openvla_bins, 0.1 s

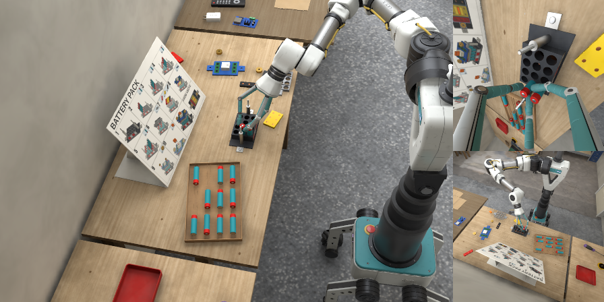R 62 -85 1726, -46 76 45, 81 57 -13, 18, tips 0 -18 199, 11 6 198, -13 10 198. Base. Camera 2176, -6 -61 -79

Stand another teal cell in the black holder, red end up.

129 121 120 126 131 128 28 128 128 128 129 129 128 127 129 128 128 128 128
